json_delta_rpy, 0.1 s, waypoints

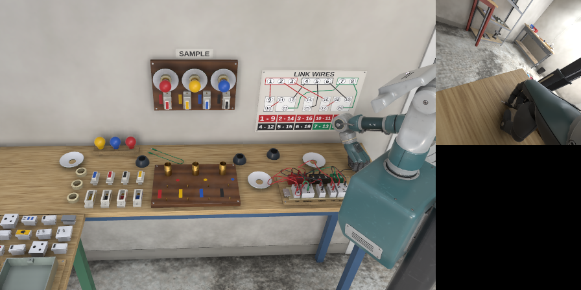R 336 -455 846, -9 3 -100, -99 12 9, 6, tips 18 32 105, 18 63 108, 6 44 75, -10 40 66, -21 39 59. Base. Camera -172 774 1916, 59 -52 -63, -64 -77 3

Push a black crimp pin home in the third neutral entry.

{"arm": {"position": {"x": -1.1, "y": 0.6, "z": 4.1}, "rotation": {"roll": 0.1, "pitch": 0.2, "yaw": 0.0}, "grip": 0.00, "thumb": {"thumb_x": 0.1, "thumb_y": 3.9, "thumb_z": 1.1}, "index": {"index_x": 0.0, "index_y": -5.0, "index_z": 0.0}, "ring": {"ring_x": 0.0, "ring_y": 0.1, "ring_z": -0.5}, "little": {"little_x": 0.6, "little_y": -0.4, "little_z": -0.7}}, "base": {"forward": 0.1, "left": 0.1, "turn_left": 0.0}}
